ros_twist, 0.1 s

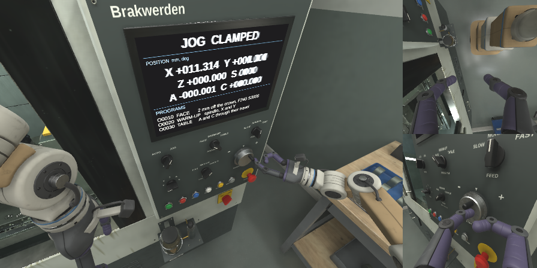R 453 -324 1146, 68 73 -6, 73 -68 0, 0, tips 0 1 145, 0 11 108. L 264 129 1232, 0 0 -100, -100 -2 0, 52, tips 0 35 146, 0 -34 147. Base. Head -15 40. Camera 97 -25 1627, 74 -20 -64, -26 -97 0

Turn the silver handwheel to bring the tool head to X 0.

right_twist: {linear: {x: -0.015, y: 0.084, z: 0.028}, angular: {x: 0.00, y: 0.00, z: 0.00}}
right_gripper: {position: 0.000}
right_thumb: {thumb_x: 0.000, thumb_y: 0.000, thumb_z: 0.000}
right_index: {index_x: 0.000, index_y: 0.000, index_z: 0.000}
left_twist: {linear: {x: 0.000, y: 0.000, z: 0.000}, angular: {x: 0.00, y: 0.00, z: 0.00}}
left_gripper: {position: 0.052}
left_thumb: {thumb_x: 0.000, thumb_y: 0.000, thumb_z: 0.000}
left_index: {index_x: 0.000, index_y: 0.000, index_z: 0.000}
cmd_vel: {linear: {x: 0.000, y: 0.000}, angular: {z: 0.00}}
head: {pan: 0.00, tilt: 0.00}
